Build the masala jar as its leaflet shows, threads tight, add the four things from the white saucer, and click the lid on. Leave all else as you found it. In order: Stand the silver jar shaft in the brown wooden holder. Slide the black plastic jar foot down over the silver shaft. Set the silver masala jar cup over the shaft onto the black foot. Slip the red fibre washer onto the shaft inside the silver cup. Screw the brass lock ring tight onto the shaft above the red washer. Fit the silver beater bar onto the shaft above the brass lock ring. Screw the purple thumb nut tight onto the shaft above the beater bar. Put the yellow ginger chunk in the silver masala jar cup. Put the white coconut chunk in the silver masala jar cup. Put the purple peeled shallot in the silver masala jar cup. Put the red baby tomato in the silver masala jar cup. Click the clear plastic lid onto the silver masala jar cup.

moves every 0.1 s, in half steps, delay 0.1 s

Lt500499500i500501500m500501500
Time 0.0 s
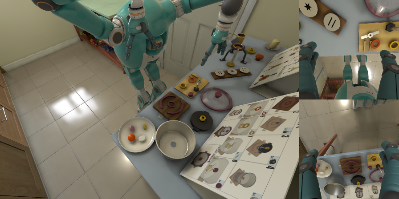C552 R484583386501600499579500562126t500425646i512574647m488574647e409525383 L575604399500600500421500438126t500575645i512426647m488426647e607547467

L508498506500496500500t500491500i500509500m500509500
L523494517500490500500t500488500i500512500m500512500
L541490533500484500500t500489500i500511500m500511500
L558490546500476500500t500491500i500511500m500511500
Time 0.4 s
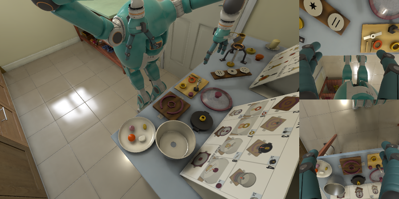C552 R484583386501600500579500562126t500425646i512574647m488574647e409525383 L577604401500600500423501436117t500568646i512434647m488434647e607547469

L570488556500470500500t500493500i500511500m500511500
L578488561500468500500t500494500i500511500m500511500
L582488563500466500500t500494500i500511500m500511500e517502579
L584490563500466500500t500494500i500511500m500511500e511500580
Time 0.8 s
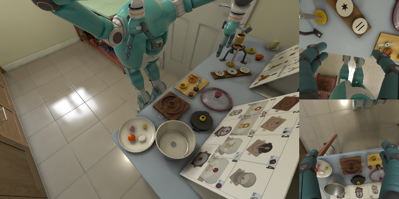C552 R484583386501600500579500562126t500425646i512574647m488574647e409525383 L593601414500600500440500420092t500557646i512448647m488448647e612547484

L580492561500468500500t500493500i500511500m500511500e507502572
L574494557500468500500t500492500i500511500m500511500
L562494546500474500500t500491500i500512500m500512500
L545498534502482500500t500491500i500512500m500512500
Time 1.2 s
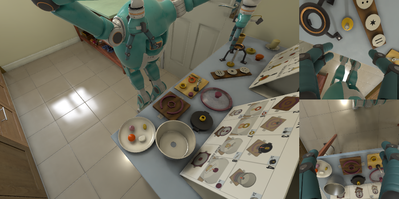C552 R484583386501600500579500562126t500425646i512574647m488574647e409526383 L610599427500600499462499408071t500549646i512461647m488461647e614548500

L527500521502490500500t500491500i500512500m500512500
Lt500491500i500513500m500513500
L502500500500498498500t500489500i500513500m500513500
Lt500488500i500506500m500506500
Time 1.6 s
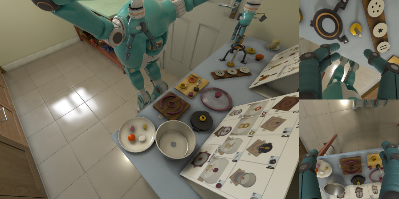C552 R484583386501600499579500562126t500425646i512574647m488574647e409526383 L615599430499600500468500405046t500538646i512475647m488475647e614549505

L500500500t500487500i500505500m500505500
Lt500487499
Lt500495498i500506498m500506498 B500498500
Lt500499500i500501500m500501500 B501495501
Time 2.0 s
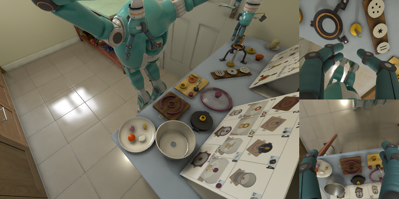C552 R484583386501600499579500562126t500425646i512574647m488574647e409526383 L615599430500600500468500405025t500524646i512481647m488481647e614549505

Lt500496499i500503499m500503499 B502491502
Lt500486496i500509497m500509497 B502487502
Lt500499500i500499500m500499500 B502484502
Lt500500501 B503482503
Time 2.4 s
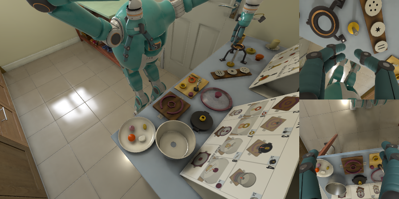C552 R482583383501600499579500562126t500425646i512574647m488574647e407526380 L613599428500600500468500405017t500519644i512485646m488485646e612549503

B503479503
B504476504
B504473504
B505470505
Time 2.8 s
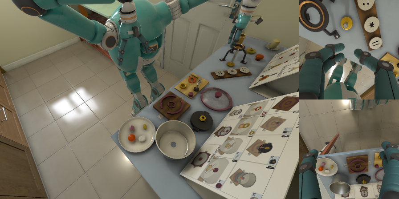C552 R476583376501600499578500563126t500425646i512574647m488574647e401526373 L606599422500600500470500405020t500519645i512482646m488482646e605549497

B505468505
B505467505
B505465505
B506464506
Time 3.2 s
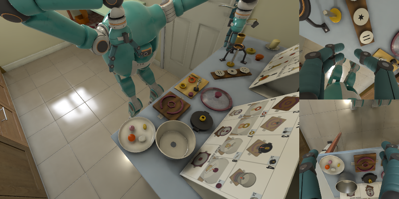C552 R468583366501600499577500564126t500425646i512574647m488574647e394526362 L597599414500600500471500404020t500519645i512482646m488482646e596549489

B506462506
B506461506
B506461507
B507461507
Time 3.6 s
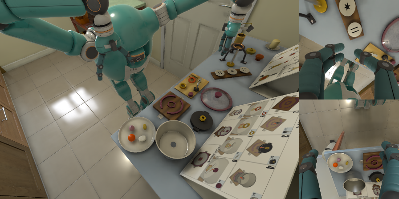C552 R458583353501600500576500565126t500425646i512574647m488574647e385526348 L587599404500600500473500404020t500519645i512482646m488482646e584549479

B507461506
B506461506
B506461506
B506462506
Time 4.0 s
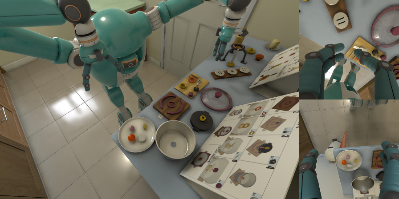C552 R449583340501600500574500567126t500425646i512574647m488574647e376526334 L577599393500600500475500403020t500519645i512482646m488482646e573549469

B506463506
B505465506
B505467505
B505469505
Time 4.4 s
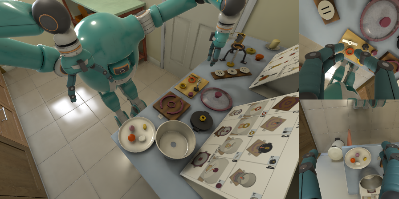C552 R441583328501600500573500568126t500425646i512574647m488574647e367526320 L567599383500600500476500403020t500519645i512482646m488482646e562549459

B505470505
B504473504
B504475504
B503478503
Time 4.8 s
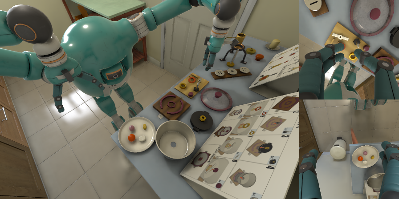C552 R434583318501600500572500569126t500425646i512574647m488574647e360526309 L560599375500600500477500403020t500519645i512482646m488482646e553549450

B503481503
B503485502
B502488502
B501491502
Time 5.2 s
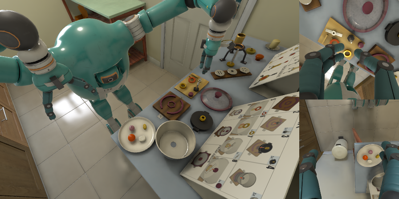C552 R430583312501600500572500570126t500425646i512574647m488574647e356526302 L556599370500600500478500402020t500519645i512482646m488482646e548549445

B501494501
hold
hold
hold
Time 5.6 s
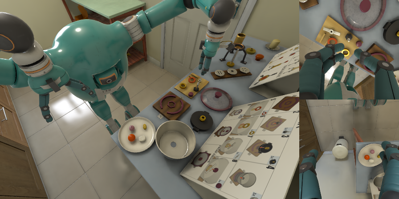C552 R429583310501600500572500570126t500425646i512574647m488574647e355526299 L554599369500600500479500402020t500519645i512482646m488482646e546549443

hold
hold
hold
hold
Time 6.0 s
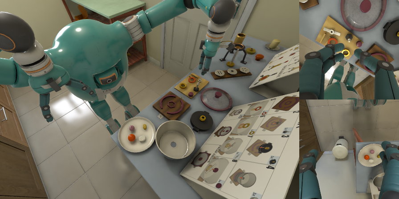C552 R429583311501600500572500570126t500425646i512574647m488574647e355526300 L555599369500600500479500402020t500519645i512482646m488482646e546549443

hold
L498516496
L498536492
L498556492
L498564494
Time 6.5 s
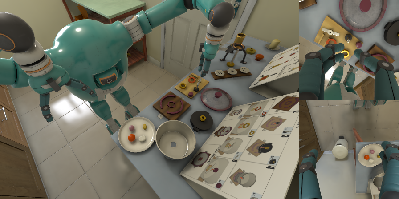C552 R429583311501600500572500570126t500425646i512574647m488574647e355526300 L554603368500600500479500402020t500519645i512482646m488482646e547550442

L498552496
L498534498
hold
L500504500
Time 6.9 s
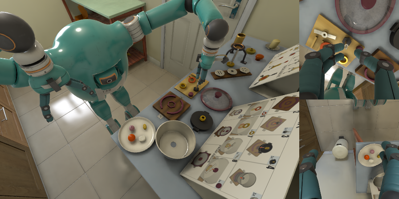C552 R429583311501600500572500570126t500425646i512574647m488574647e355526300 L554614367500600500479500402020t500519645i512482646m488482646e548553442

L500500500
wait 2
L500506502t500496499i500503500m500503500
L498512506t500498500i500501500m500501500
L496518508t500495498i500504499m500504499
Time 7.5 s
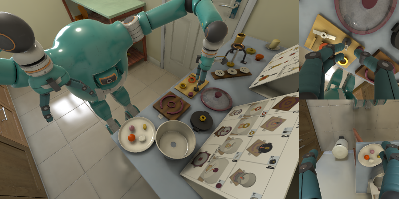C552 R429583311501600500572500570126t500425646i512574647m488574647e355526300 L554615367500600500479500402019t500519645i512482646m488482646e548554442

L496522508t500501500i500500501m500500501
L498526506
L500528504t500502501
L500528502
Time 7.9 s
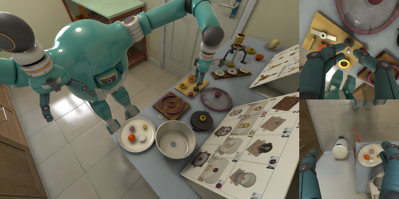C552 R429583311501600500572500570126t500425646i512574647m488574647e355526300 L553619369500600500479500402016t500517645i512484647m488484647e548555443

L500524500
L500518500i500500499m500500499
L500512500
L500508500
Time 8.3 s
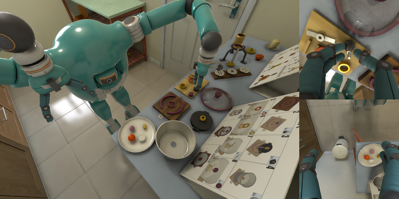C552 R429583311501600500572500570126t500425646i512574647m488574647e355526300 L553624369500600500479500402017t500518645i512484647m488484647e548557443

hold
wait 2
Lt500496500i500504500m500504500
hold
Lt500496500i500504500m500504500
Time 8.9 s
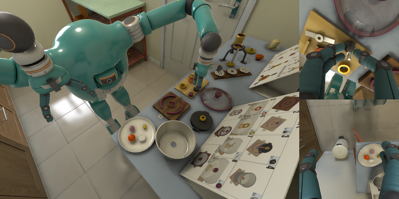C552 R429583311501600500572500570126t500425646i512574647m488574647e355526300 L553625369500600500479500402014t500516645i512485646m488485646e549557443

Lt500496500i500504500m500504500
Lt500496500i500504500m500504500
Lt500496500i500504500m500504500
Lt500496500i500505500m500505500
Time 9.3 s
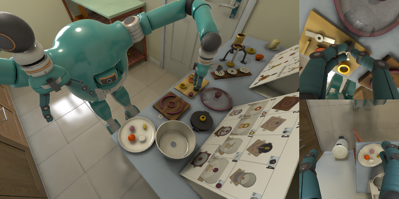C552 R429583311501600500572500570126t500425646i512574647m488574647e355526300 L553625369500600500479500402005t500511645i512489646m488490646e548557443

Lt500501500i500501500m500505500
Lt500501500i500499500m500505500
Lt500497499i500503499m500501500
Lt500493498i500505498m500501499
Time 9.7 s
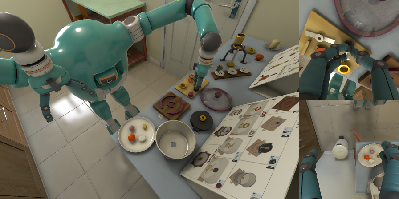C552 R429583311501600500572500570126t500425646i512574647m488574647e355526300 L553625369500600500479500402002t500512646i512490647m488495647e549557443

hold
Li500506498m500501499
Lm500501499
hold
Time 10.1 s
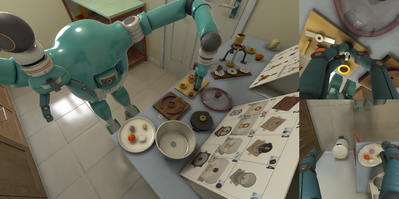C552 R429583311501600500572500570126t500425646i512574647m488574647e355526300 L553625369500600500479500402000t500508645i512490647m488495646e549557443

hold
L500492500
L498482498500502500500e496486502
L488468490500512500500t500497499
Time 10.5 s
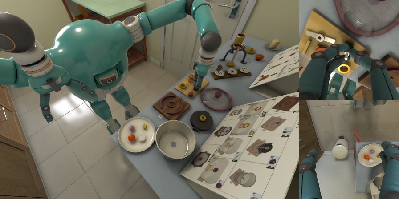C552 R429583311501600500572500570126t500425646i512574647m488574647e355526300 L553624369500600500478500402000t500508645i512491647m488496645e548557443

L473458479500524502500t500498499i500505498m500499500
L451460462500538502500
L432468446500548502500
L422476441500554502500
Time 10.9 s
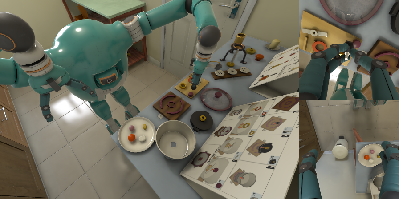C552 R429583311501600500572500570126t500425646i512574647m488574647e355526300 L548617365499600500463500407000t500509645i512491647m488496645e548554439

L422482441502556502500
L422488439502556502500e495488424
L422494439500554502500e491490422
L426502445500550502500e489498424
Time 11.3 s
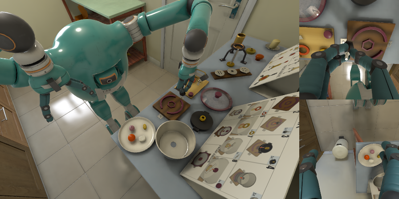C552 R429583311501600499572500570126t500425646i512574647m488574647e355526300 L529613350498600502425500434000t500509645i512491647m488495645e548552424

L436510452500544502500e490504434
L461516469500528502500
L486518487500514502500
L498512498
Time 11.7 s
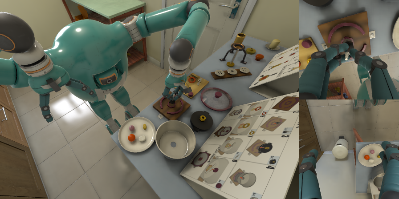C552 R429583311501600500572500570126t500425646i512574647m488574647e355526300 L518615342498600503410499456000t500509645i512491647m488495645e546552410

hold
hold
hold
L500502502500500498500
L500506506500498496500
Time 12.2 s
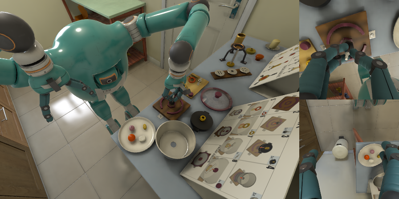C552 R429583311501600500572500570126t500425646i512574647m488574647e355526300 L518616342497600503410499457000t500509645i512491647m488495645e546553410

L498508506500498496500
L498510506
L498510506500500498500
L500510506500500496500
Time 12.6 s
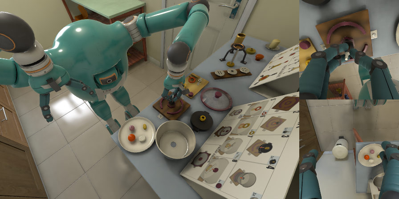C552 R429583311501600500572500570126t500425646i512574647m488574647e355526300 L517618343499600503410501457000t500509645i512491647m488495645e546553410

L500512504
L498512502
L498512502
L500510500
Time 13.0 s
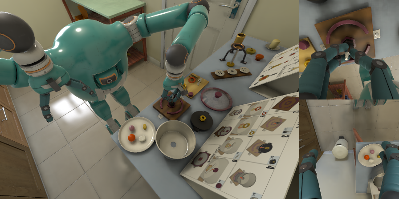C552 R429583311501600500572500570126t500425646i512574647m488574647e355526299 L517620344501600503410502457000t500509645i512491647m488495645e547554410

L500510500
L500512500
L500512500
L500510500
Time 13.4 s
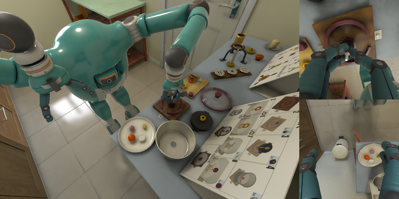C552 R429583311501600500572500570126t500425646i512574647m488574647e355526300 L517623344501600503410502457000t500509645i512491647m488495645e547555410

L500500500
hold
hold
hold
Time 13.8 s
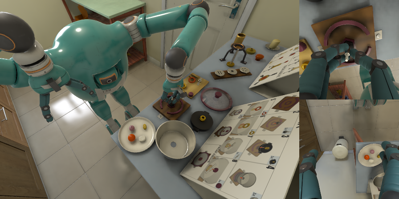C552 R429583311501600500572500570126t500425646i512574647m488574647e355526300 L517623344501600503410502457000t500509645i512491646m488495645e547555410

hold
hold
Lt500498500i500504499m500500501
Lt500499500i500502500
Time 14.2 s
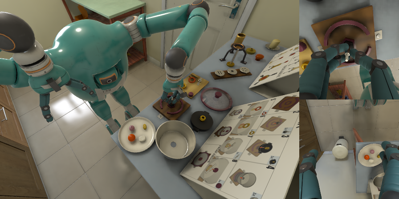C552 R429583311501600500572500570126t500425646i512574647m488574647e355526300 L517623344501600503410502457000t500509645i512491646m488495645e547555410

L500500502t500500499i500499500m500499500
Lt500502500i500498500m500498500
Lt500503499i500497499m500497499
Lt500504500i500496500m500495500
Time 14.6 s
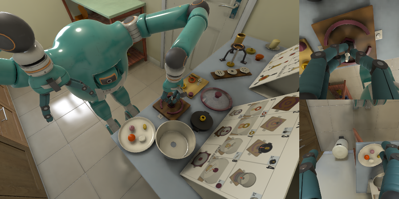C552 R429583311501600500572500570126t500425646i512574647m488574647e355526300 L517623344501600503410502457001t500510645i512490647m488494645e547555410

Lt500509500i500490500m500489500
Lm500489501
Lt500506500i500494500
L500498500t500503500m500495501
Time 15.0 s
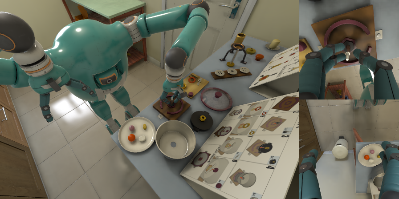C552 R429583311501600500572500570126t500425646i512574647m488574647e355526300 L517623344501600503410502457016t500517645i512483647m488486645e547555410

L500490500
L500478500
L500462500
L504452496500498500500
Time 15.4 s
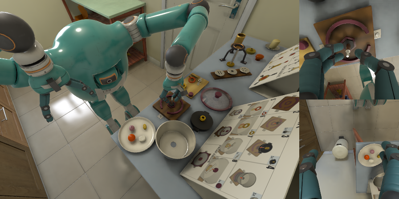C552 R429583311501600500572500570126t500425646i512574647m488574647e355526300 L517621344501600503410502457022t500520645i512480647m488481646e547554410

L525450481500488500500
L549458462498478500500
L570478445498470500500
L584500437498464500500e491504464
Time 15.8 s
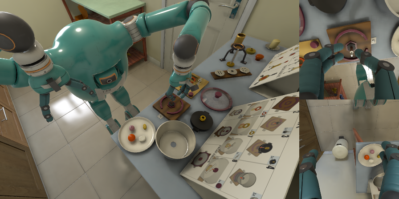C552 R429583311501600500572500570126t500425646i512574647m488574647e355526300 L524610338501600502415502447022t500520645i512480647m488481646e546551410

L590516435498462500500
L588520435498462500500
L582530439498464498500
L570534447498470498500
